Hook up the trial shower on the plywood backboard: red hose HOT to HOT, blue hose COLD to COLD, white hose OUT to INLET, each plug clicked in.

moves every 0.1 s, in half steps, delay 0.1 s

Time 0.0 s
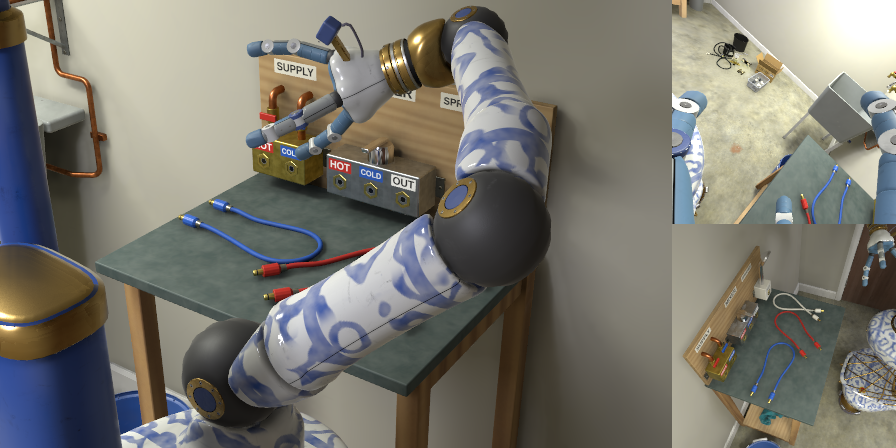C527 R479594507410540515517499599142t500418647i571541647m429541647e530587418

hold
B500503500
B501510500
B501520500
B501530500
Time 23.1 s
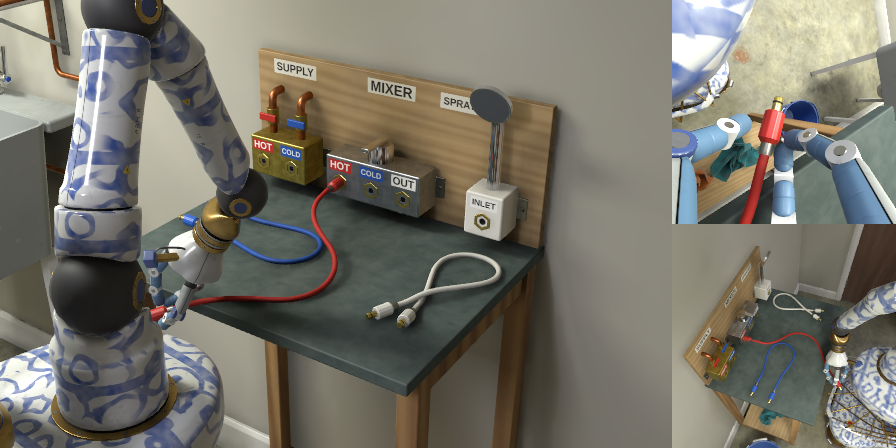C527 R430690553446583515488475596022t500460646i507504647m493504647e434565520

Rt500505500
R500500500t500506500
Rt500506500
R500502500t500505500
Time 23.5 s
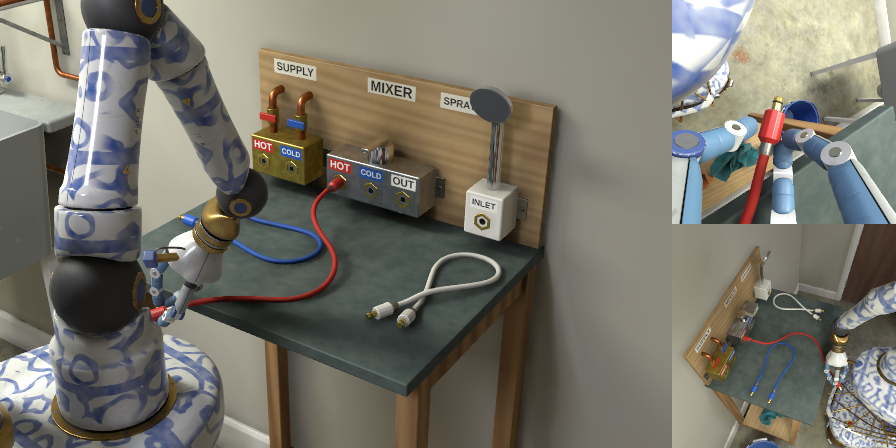C527 R430690553446583515488475596015t500467647i507503648m494502648e434565520

Rt500506500
Rt500506500
Rt500501499i496499498m505499498
Rt500515494i479489486m522488485
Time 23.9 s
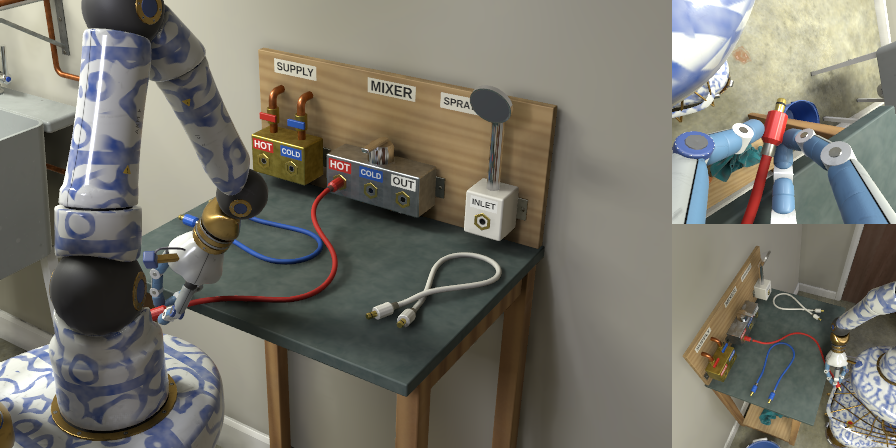C527 R430690553446583515488475596013t500471647i507503648m494503648e434565521

Rt500528485i465480467m536480466
Rt500537478i458477450m543476449
hold
hold
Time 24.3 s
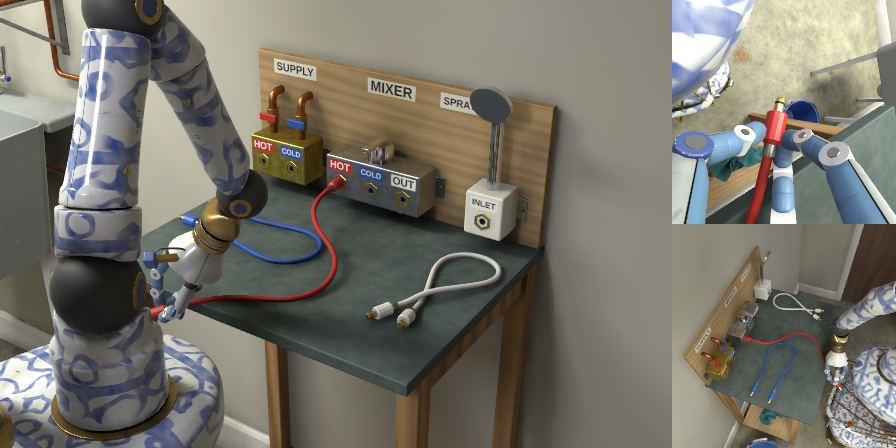C527 R430690553446583515488475596008t500474645i505501647m496501647e434565521

R501474503
R504446508500504500500
R505426510499516497500
R503418514499530497500
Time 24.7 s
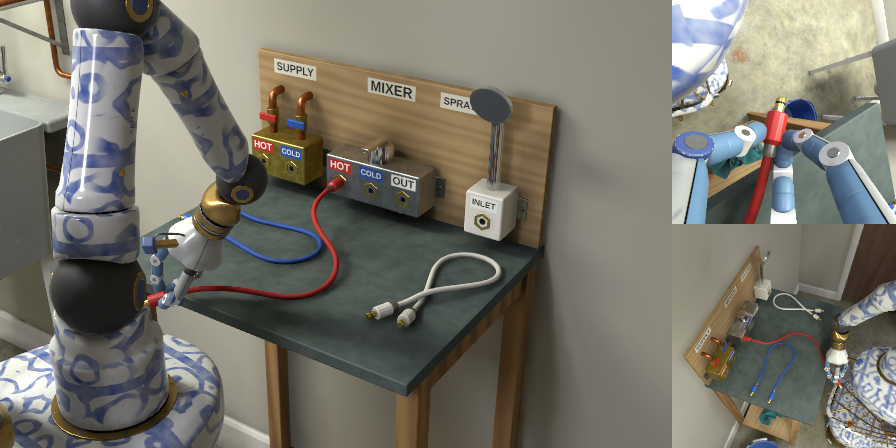C527 R430680555448583518493475597008t500474645i505501647m496501647e432561509

R504422518500536496500
R507434526498536495500
R508446535497538497500
R509456540497538497500
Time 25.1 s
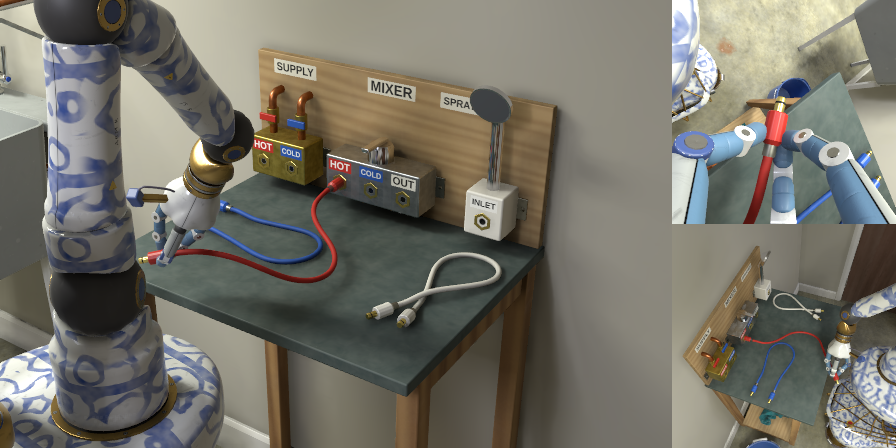C527 R432666561457586529518476595008t500474645i505501647m496501647e430557489

R511468545497538497500
R510480548496538499500
R510488548496538499500
R511492547499538497500
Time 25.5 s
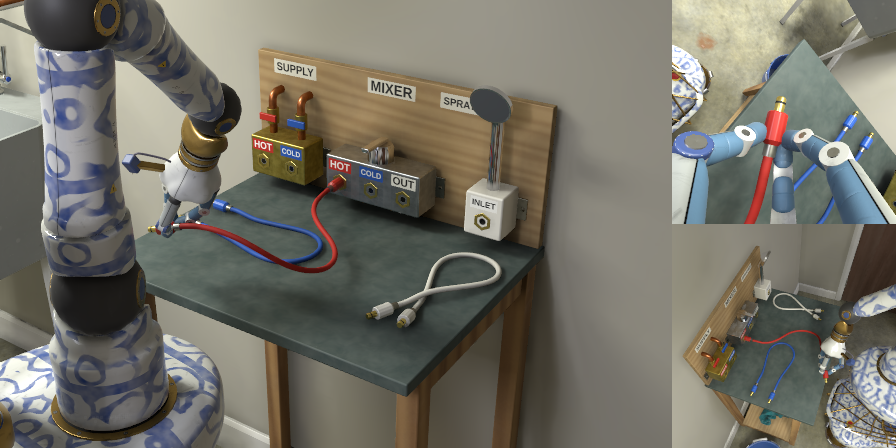C527 R435661571469587537544479587008t500474645i505502647m496501647e429557487

R511496547499538497500
R509498546498538499500
R509498546497538501500
R509498544497538501500
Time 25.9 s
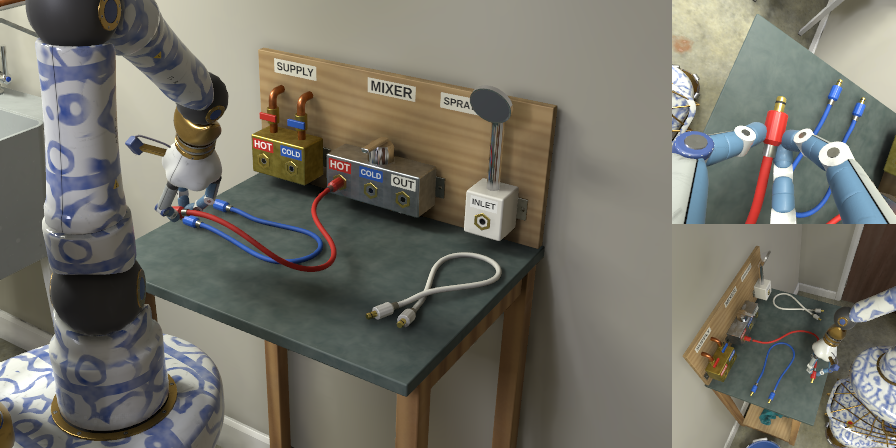C527 R437661581481588543566480572008t500474645i505502647m496501647e428557491

R509500544500538500500
R509500544500538500500
R508500541499538502500
R510500542501538503500
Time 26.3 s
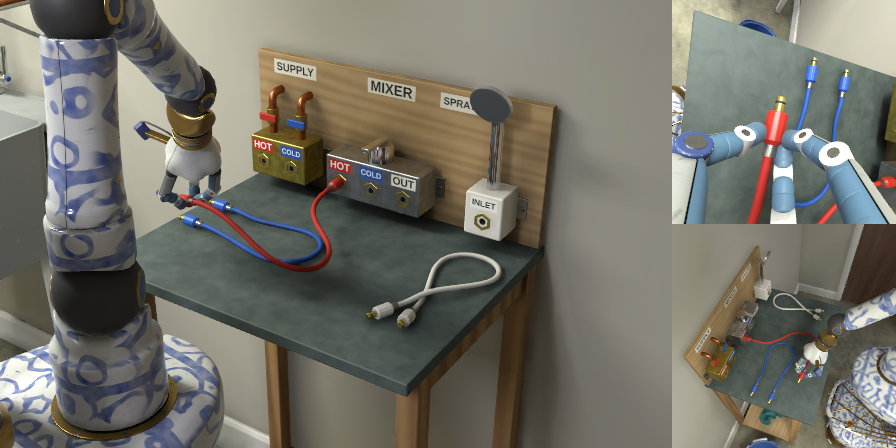C527 R439661591492589545584481551008t500474645i505502647m496501647e428558498

R508500543503538503500
R508498543503538503500
R508498543503538503500
R509500544503538503500
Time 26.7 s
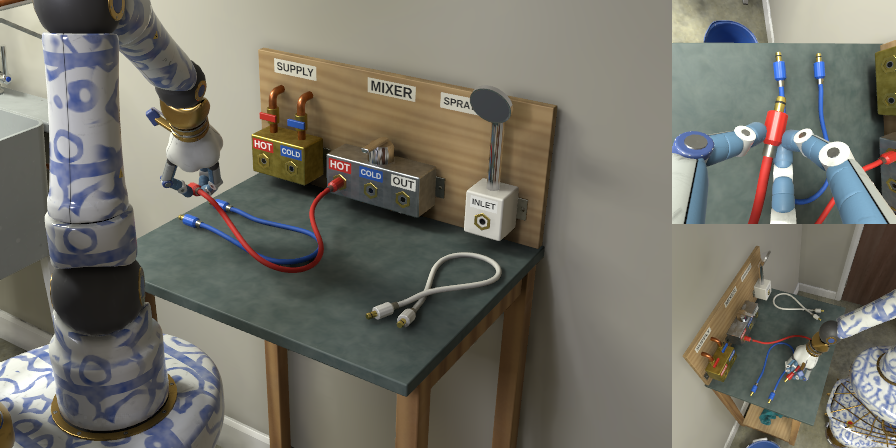C527 R441661601503588548595483526008t500474645i505502647m496501647e426559505

R509500544505538504500
R508500543506538502500e467512537
R507500545508538501500
R506500547508538501500
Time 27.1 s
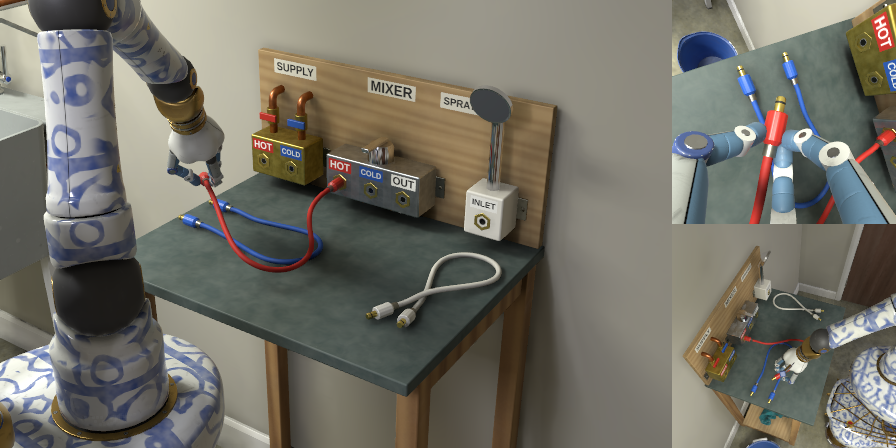C527 R443661610515586549599484498008t500474645i505502647m496501647e420562513

R508500548508538501500
R507502550508536501500
R507504551509536499500
R509508552511538500500
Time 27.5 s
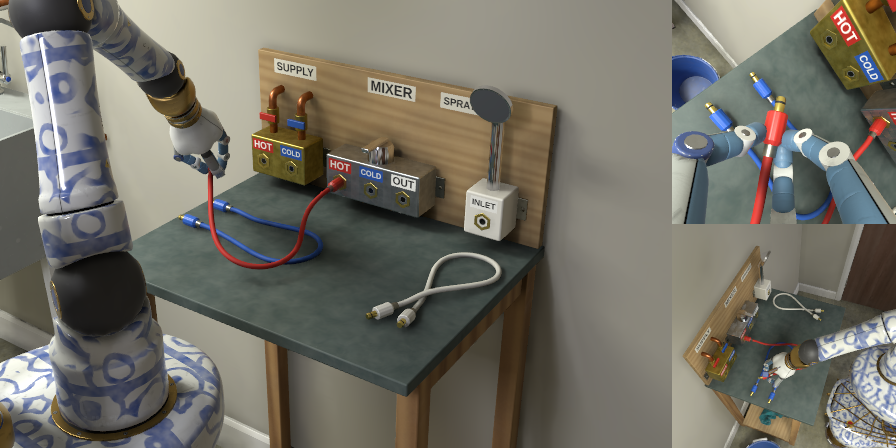C527 R446661621528583548594486470008t500474645i505502647m496501647e410567523

R508514554511538498500
R510520555510536497500
R512532555510536495500
R514542554510536495500
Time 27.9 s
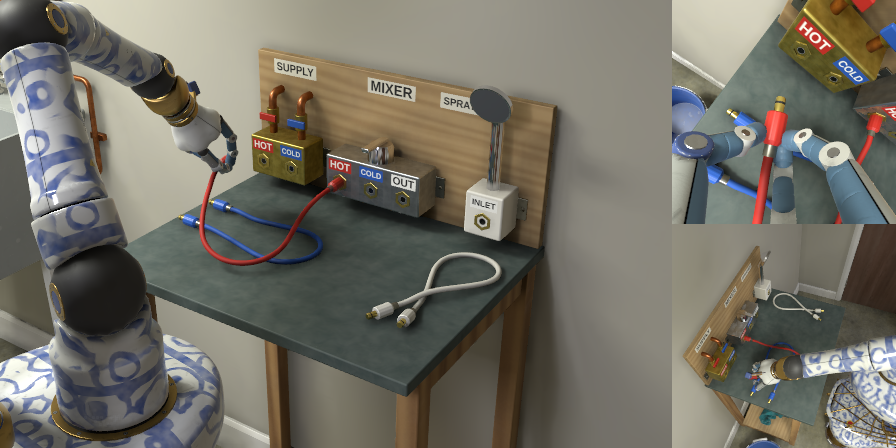C527 R448666633542579544582487445008t500474645i505502647m496501647e398580536

R515544552508532495500
R521540548508526496500
R522530540505516498500
R519518530
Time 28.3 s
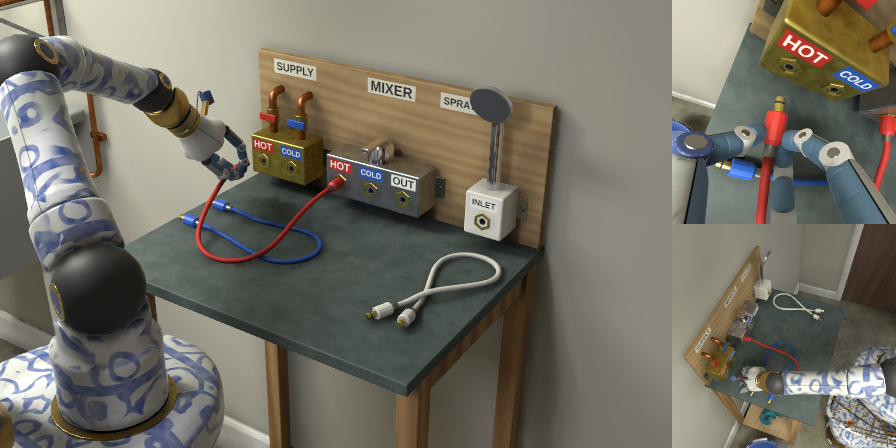C527 R452674643552576539570488430008t500474645i505502647m496502647e393595548

R512508515
R505502504
hold
hold
R507498511499504502500
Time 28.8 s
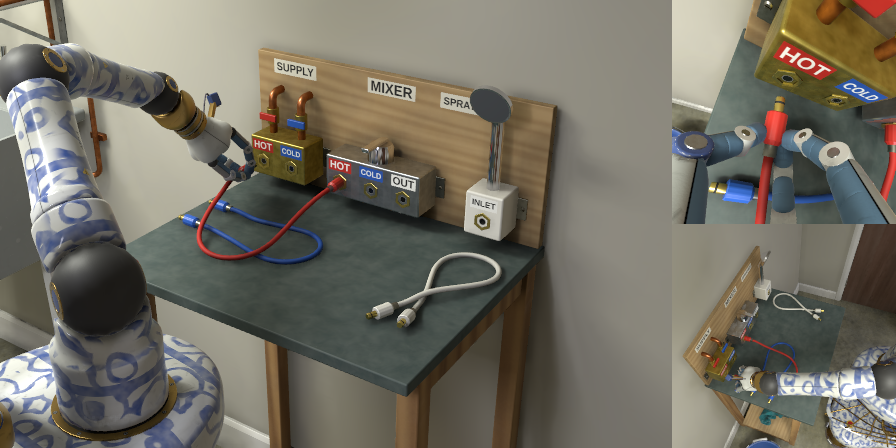C527 R454675645553576539570488429008t500474645i505502647m496502647e394597550

R512498519497510501500
R513500522497508501500
R511500517
R510498512
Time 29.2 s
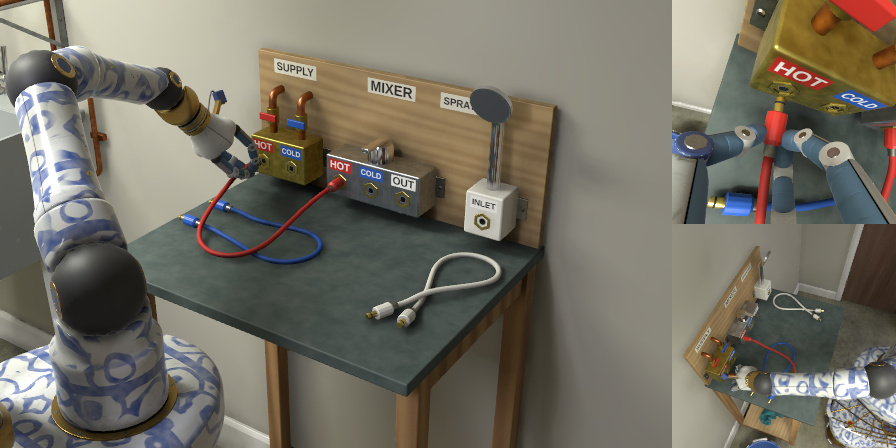C527 R456675649554576536566488426008t500474645i505502647m496502647e397601554

R507500509
R505500508
R506498507
R504498506t500534480
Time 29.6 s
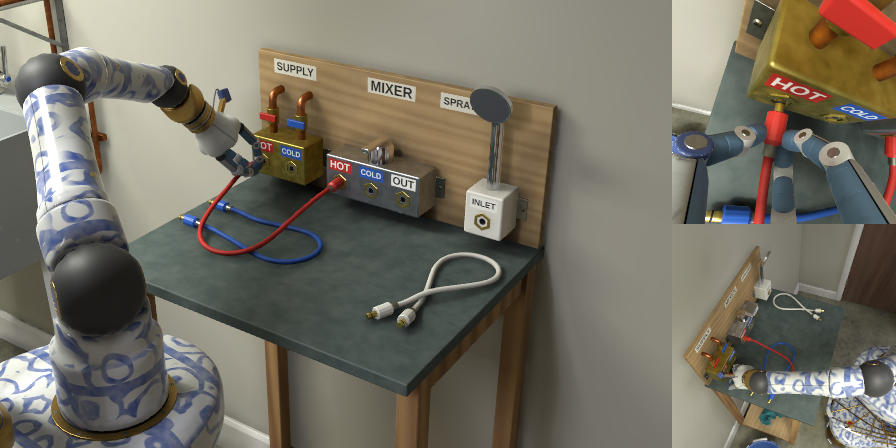C527 R458675651554577536566488426008t500475645i505502647m496502647e398602556

hold
Ri459477451
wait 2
R507500509
R512500515
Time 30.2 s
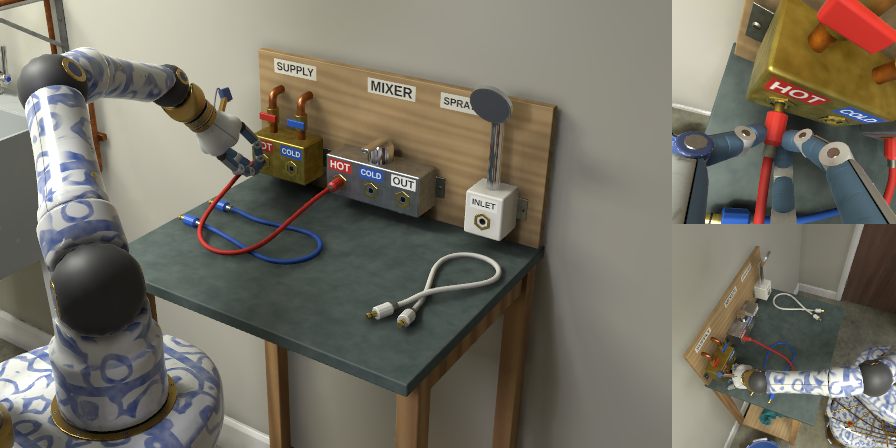C527 R458675652554577536567488426008t500475645i505502647m496502647e399602556

R515502518
R517502517
R520504520
R520504522
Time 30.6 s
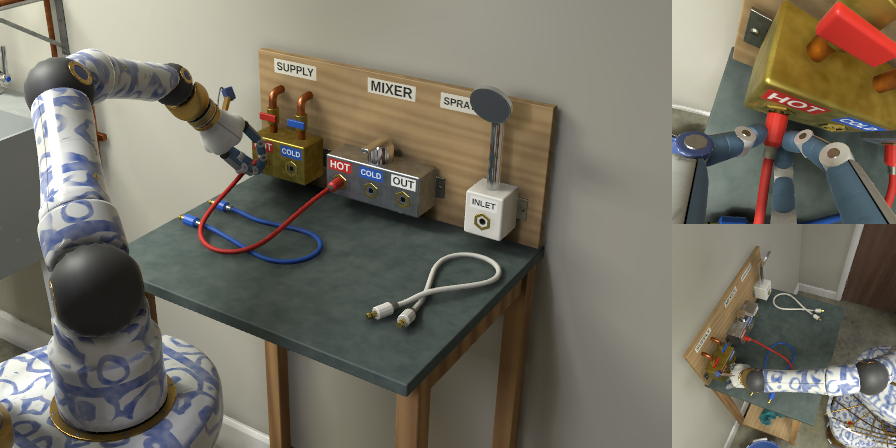C527 R460675654553577536567488427007t500475644i505503647m495503648e401604558

R516504514
hold
hold
R505502504
R496500494
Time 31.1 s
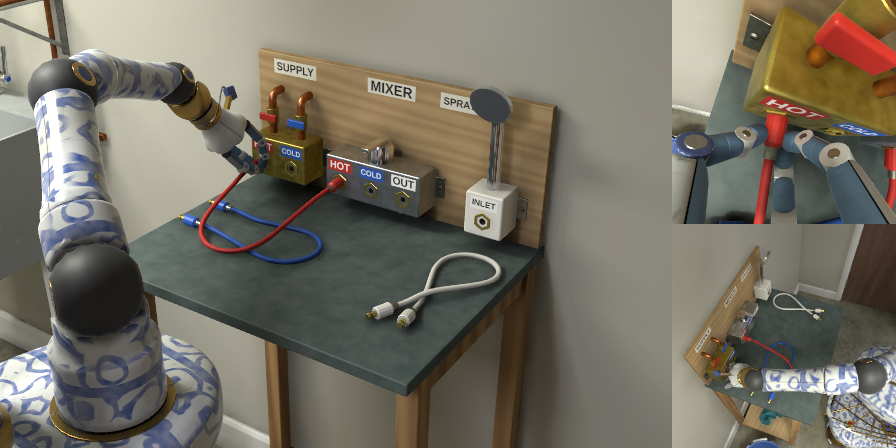C527 R460675654553577536567488427007t500475644i504503647m495503648e401604558

R496500494
hold
hold
Rt500499498i486493490m515492488
Rt500477499i502502500m497502499
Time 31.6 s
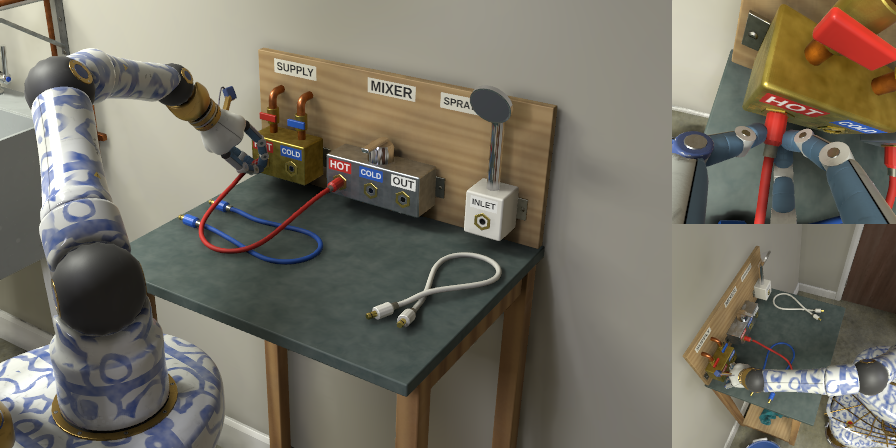C527 R460675654554576536567488426008t500475645i505502647m496502647e400603557

hold
Rt500476499
Rt500497501
Rt500507502i498500499
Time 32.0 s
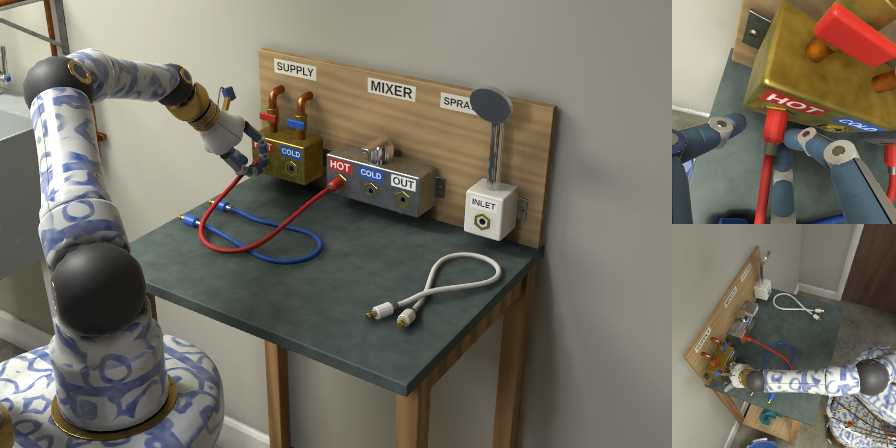C527 R459675653554576536566488426029t500449644i508504647m493503647e400603557

Rt500511502i497500498
Ri497499497
hold
Ri500499500
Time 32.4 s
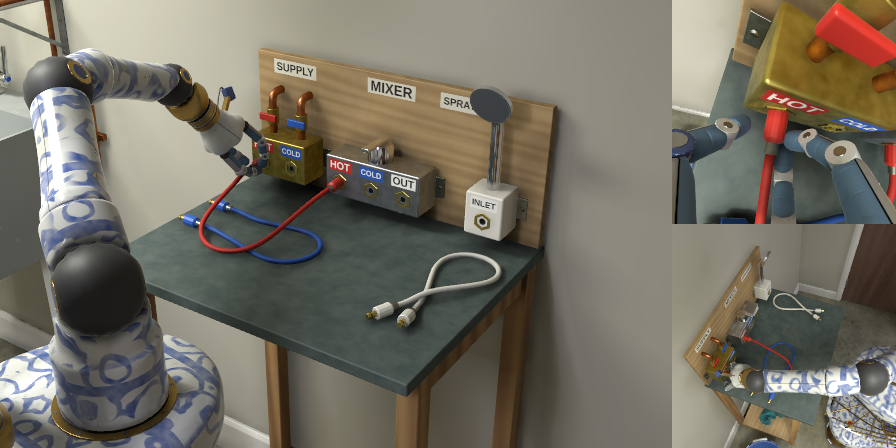C527 R459675653554576536566488426022t500460646i506504646m492504647e400603557

Rt500500501
Rt500499501
R499496497
R492478482i500499501
R488460464
R496450441499500504500
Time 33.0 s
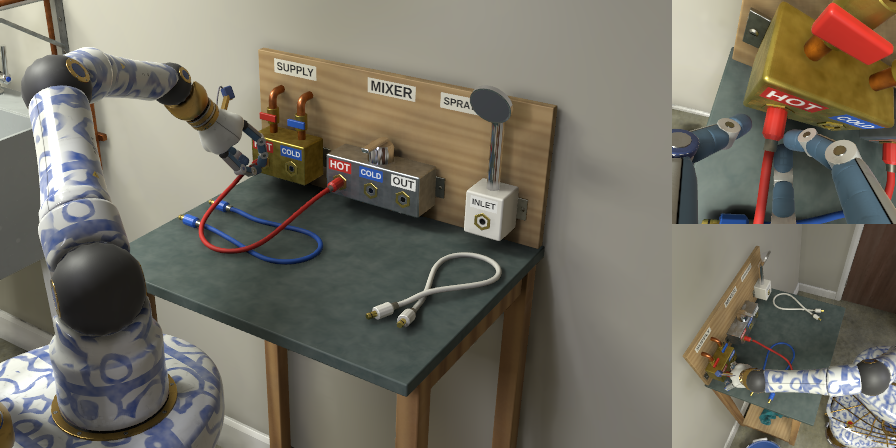C527 R458673652554577536567488426023t500459647i507504647m492504647e399601556

R511454425497502508500i499500499
R527468416494502511500
R537484411493502514500
R546494410489502517500
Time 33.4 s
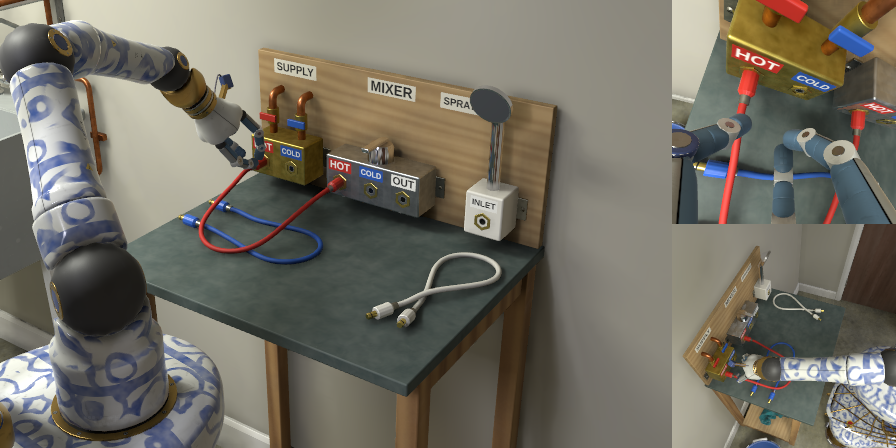C527 R461664634549580534567490426023t500459647i507504647m492504647e401583542

R546496408488502521500
R546496410485502524500
R546498410484502526500
R545504412481502529500
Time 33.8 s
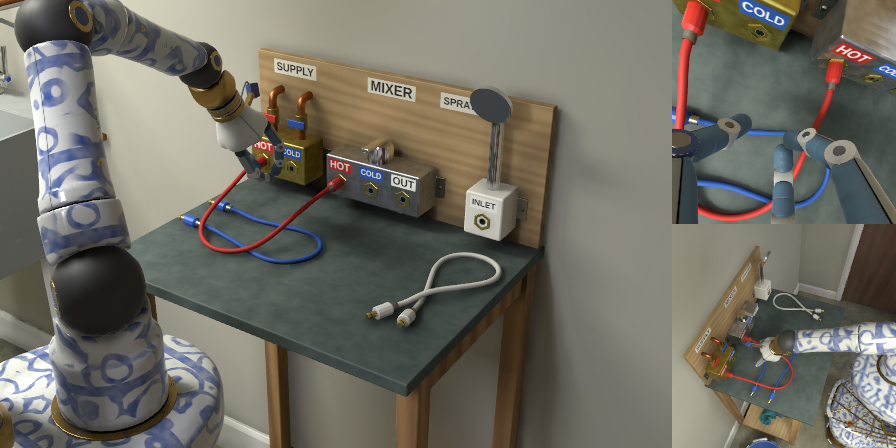C527 R470663615536590526568495426023t500459647i507504647m492504647e414572532

R544510416481502529500
R541520423481502527500
R537530428482502525500
R530538441484502520500
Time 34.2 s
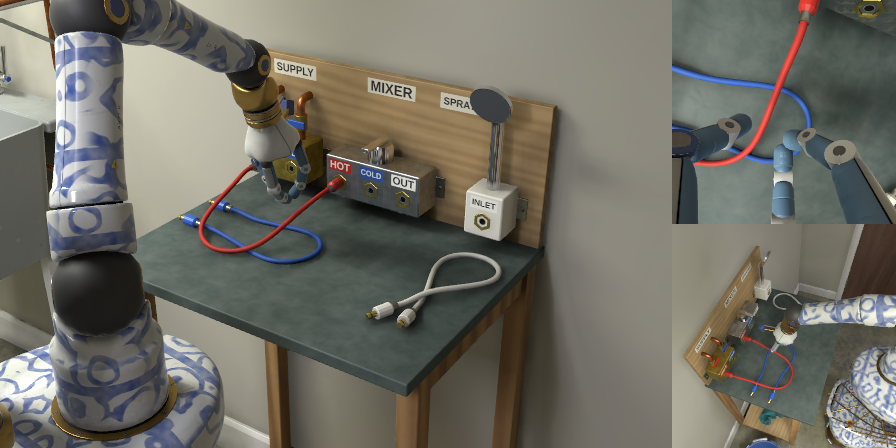C527 R478667597517598514567499426023t500459647i507504647m492504647e426569530

R525542456488502515500
R515542469492502510500
R512534479
R504520489499500502500
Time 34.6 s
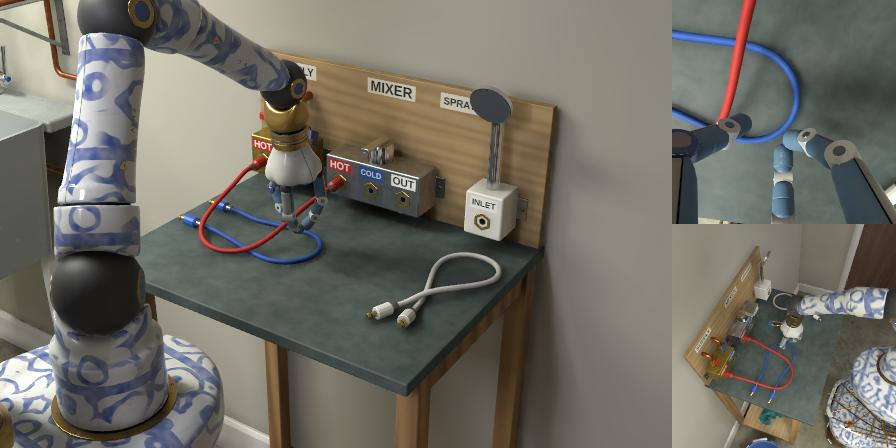C527 R483676588507600506566500425023t500459647i507504647m492504647e431572533

R501506496
hold
hold
R509514499500504500500
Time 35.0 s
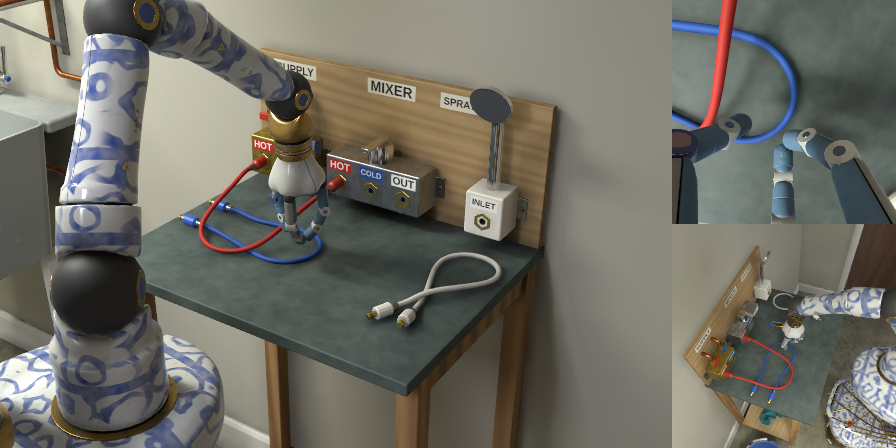C527 R483677587506600506566500425023t500459647i507504647m492504647e431572533

R518530498500506500500
R518536498500506500500
R511534498500506500500
R504528500
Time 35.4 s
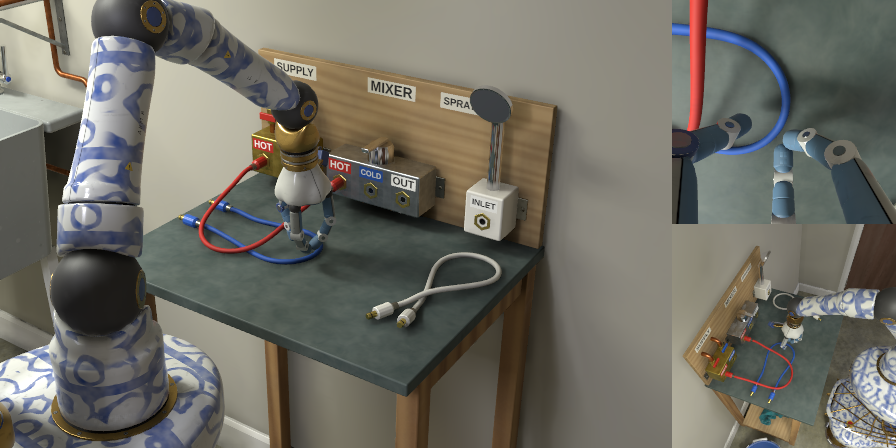C527 R486683586507600506563500423023t500459647i507504647m492504647e433575537

R503522499
R501512498
hold
hold
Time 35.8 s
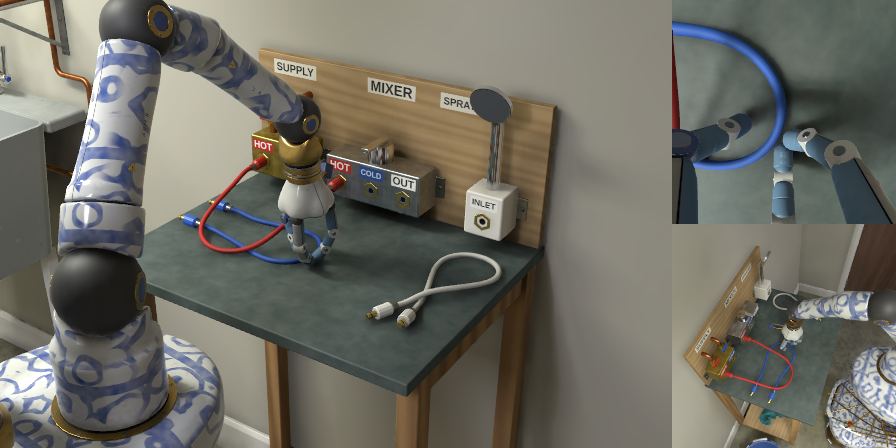C527 R486687586507600505563500422022t500459647i507504647m492504647e434576539

Rm501500500
Rt500503500i497499500m503499500
Rt500505500i496498500m504498500
Rt500505500
Rt500505500
Rt500505500
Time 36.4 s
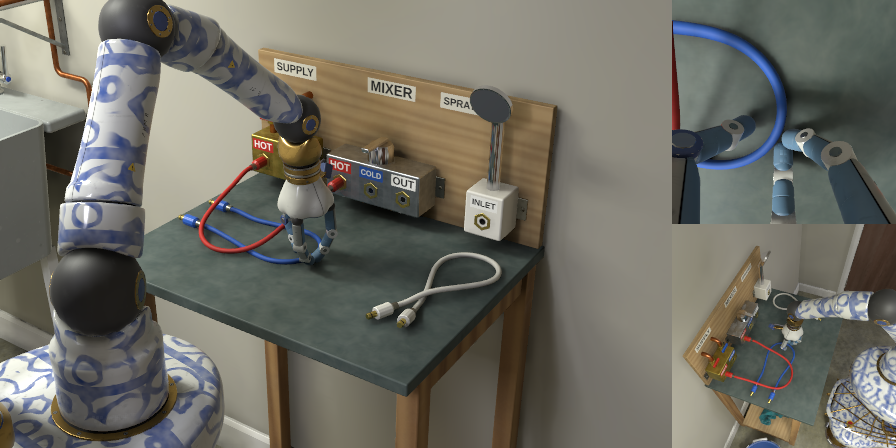C527 R486687586507600505563500422018t500464647i507503648m494503648e434576538

Rt500505500
Rt500505500
Rt500505500
Rt500505500
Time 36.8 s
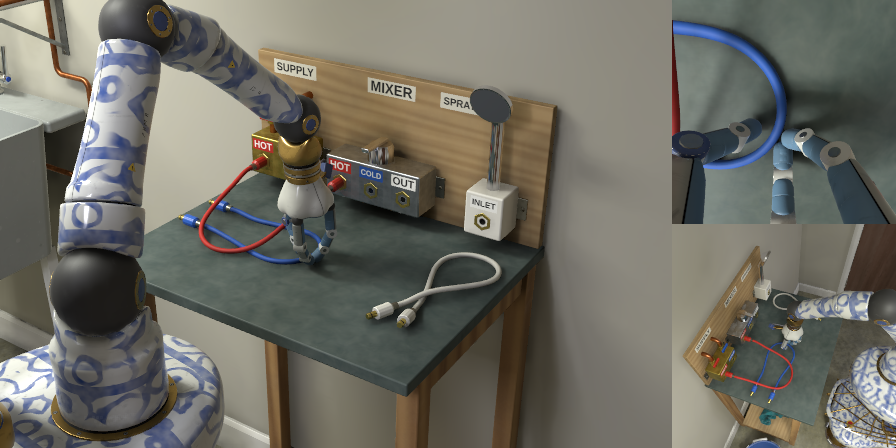C527 R486687586507600505563500422013t500470647i507502648m494503648e434576538

Rt500505500
Rt500505500
Rt500506500
Rt500506500
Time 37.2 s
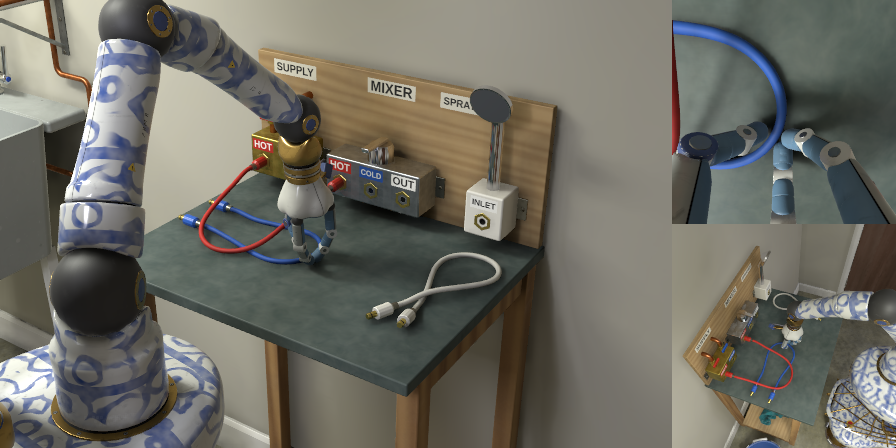C527 R486687586507600505563500422009t500477647i507502648m494503648e434576538

Rt500506500
Rt500506500i495499499m504498499
Rt500506500i493498499m506497499
Rt500507499
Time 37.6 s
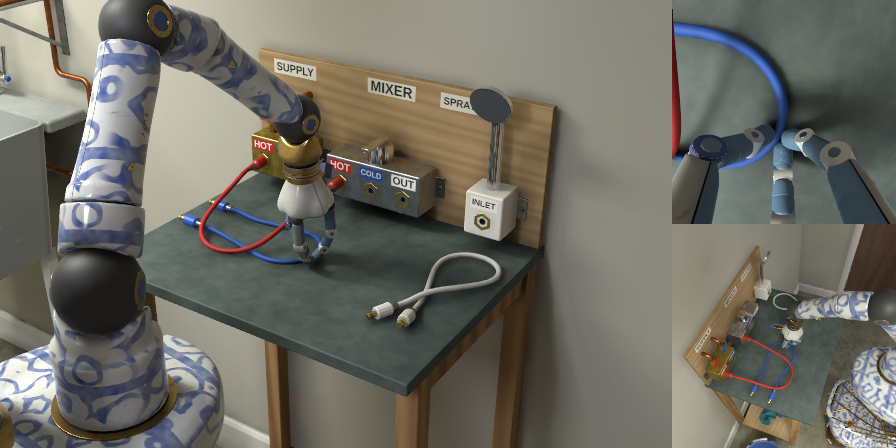C527 R486687586507600506563500422005t500482648i506502648m494503648e434576538

Rt500506498i492496496m508496496
Rt500514494i483491489m517491490
R501502496t500521489i474486480m526486481
R507490481500502500500t500532480i462479463m537479464
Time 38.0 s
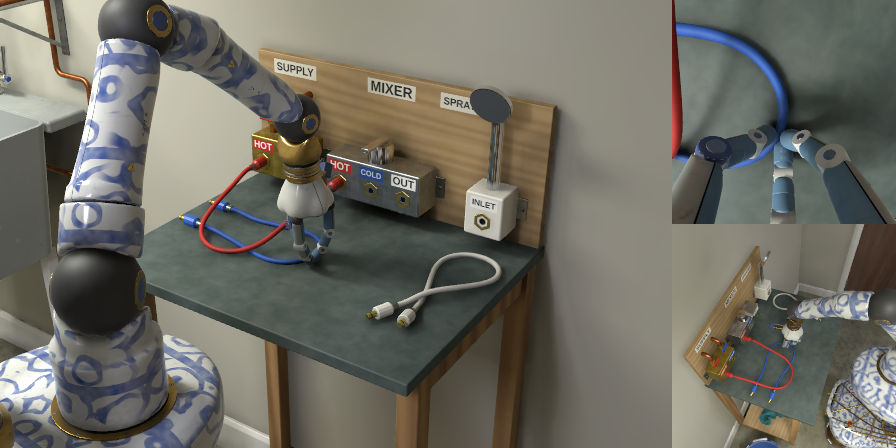C527 R486687586507600506563500422002t500483648i505502649m494502649e434576538

R511476464500506500500t500539470i456476447m544475447
R514468452500518500500t500539470i456476446
R512472449500530500500
R511478453500536500500
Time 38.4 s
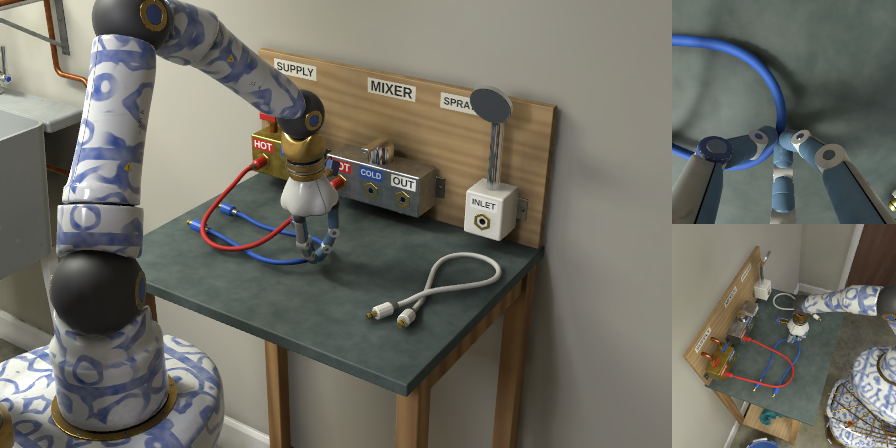C527 R489682577507600505552501415001t500484648i504501648m495502649e433571532

R510480457498538499500
R510482461498538499500
R507486462499536502500
R505488463499536502500
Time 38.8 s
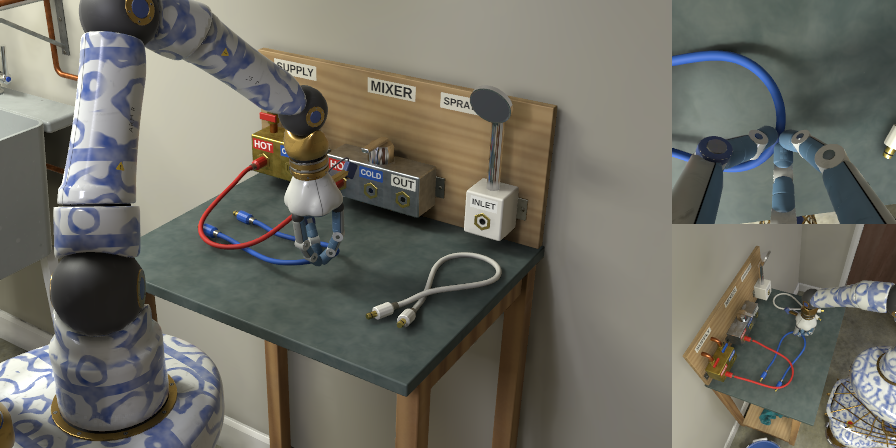C527 R491678568508600503527501404001t500484648i504501648m495502648e431568528

R502492465498536499500m544475447
R498496465498536499500
R495496466500538500500
R493498466500538500500
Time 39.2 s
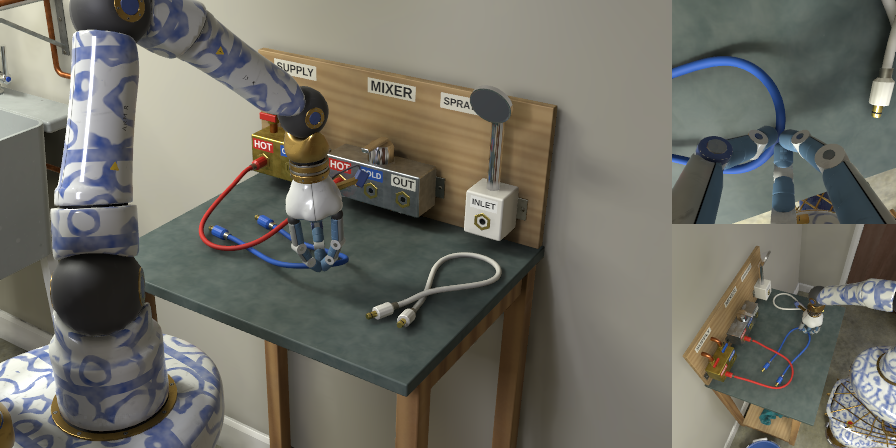C527 R491676560509600500499500400001t500484648i505501648m495502648e429567525

R491502467500536500500
R490504469500536500500
R488506470499538502500
R488506470497538501500
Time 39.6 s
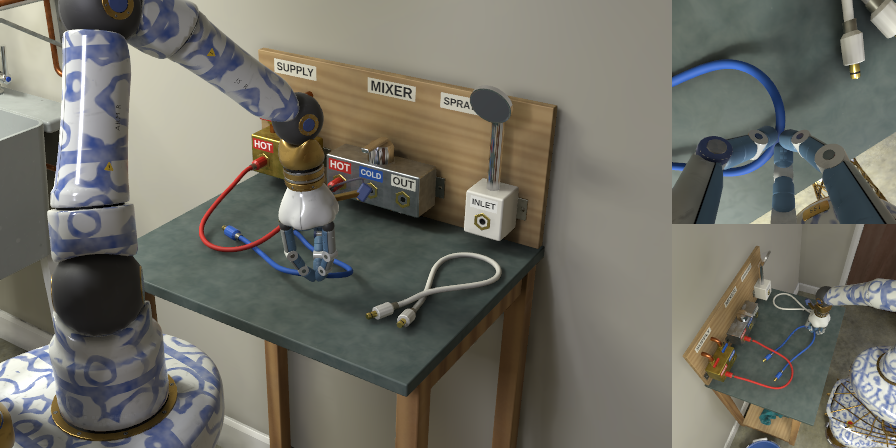C527 R488677553508600498472501404001t500484648i505501648m495502648e427565522

R487506472498536499500
R485508471500536500500e482500502
R483510470500536500500e484502503
R483512470499536502500
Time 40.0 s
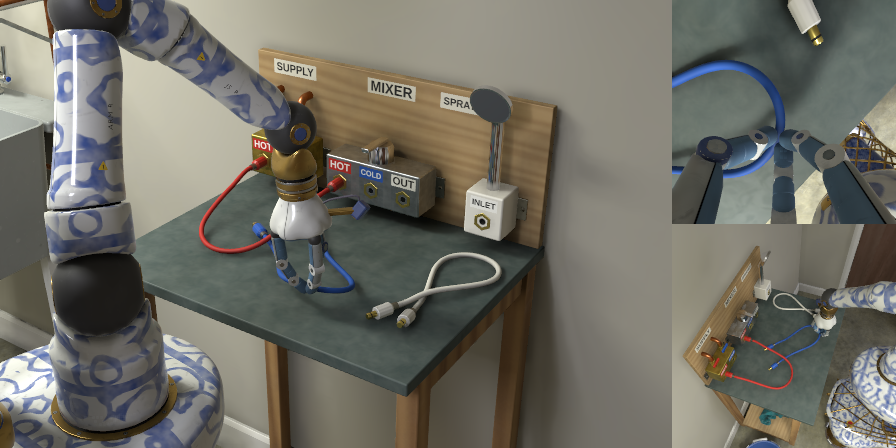C527 R485679547508600496447500415001t500484648i505501648m495502648e423565522

R483512470499536502500
R482514468498538499500e478506509
R480514467498538499500e470512519
R476516466500536500500e468514522
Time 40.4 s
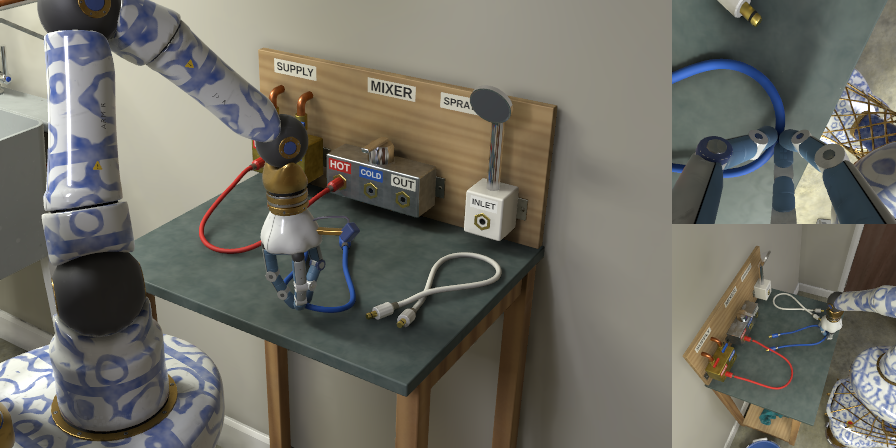C527 R481682540506600493425500434001t500484648i505501648m495502648e419566523

R477518464500534500500e468516524
R478518466499530502500e471516526
R481516472497524501500e475516523
R487508483e484510513
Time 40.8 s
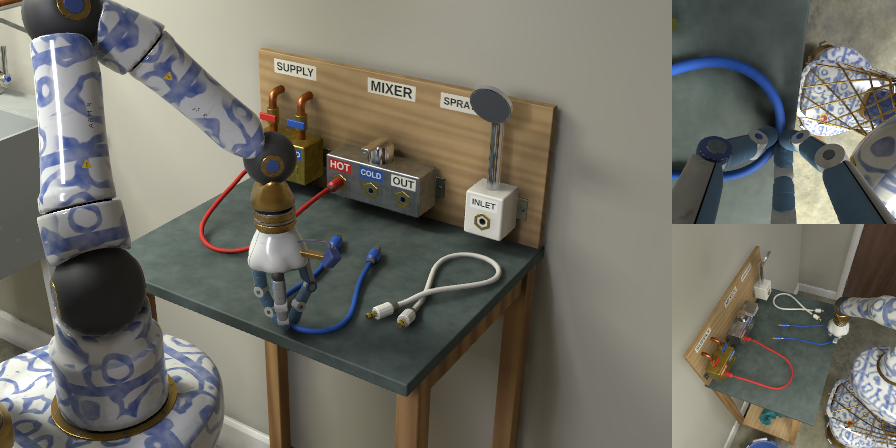C527 R476686533504600492412500452001t500484648i505501648m495502648e413570528

R496502494500504500500e493504506
Re499502502
hold
Rt500524485i466482467m533481468
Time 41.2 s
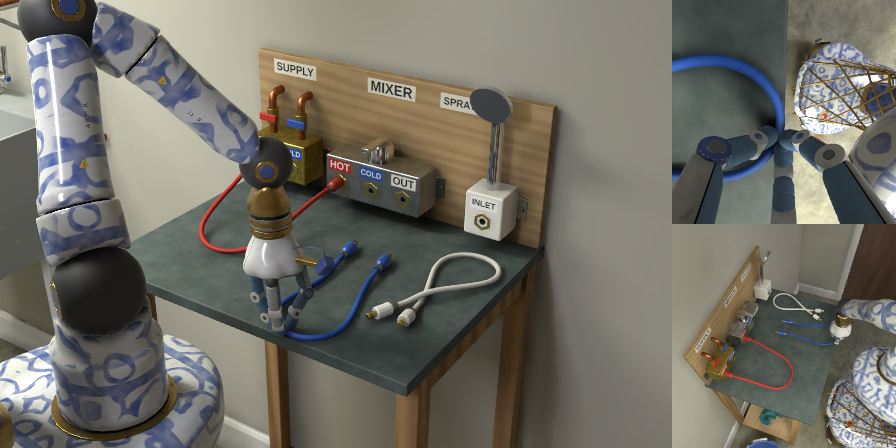C527 R476686532504600492412500453001t500484648i505501648m495502648e412570529

Rt500490498i499501497m500500497
Rt500482499i502503498m498502498
Rt500479500
Rt500483501
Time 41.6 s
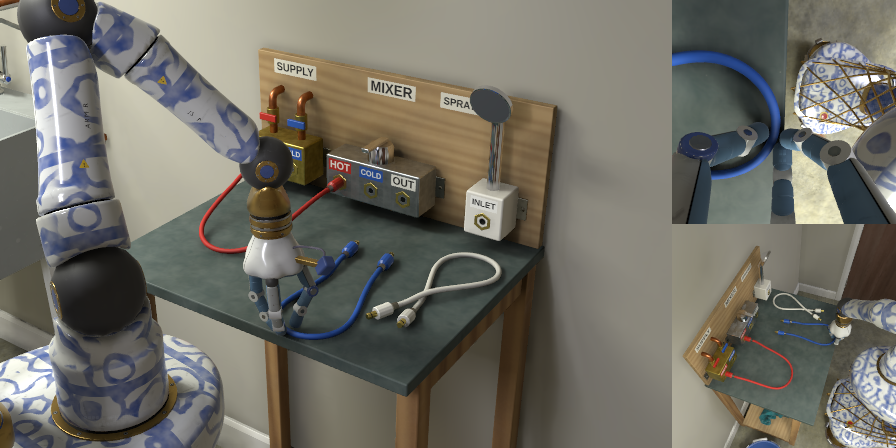C527 R476686532504600492412500453016t500468647i507503647m493504647e412570529

Rt500491500
hold
hold
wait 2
R501472498494486498500e467508503
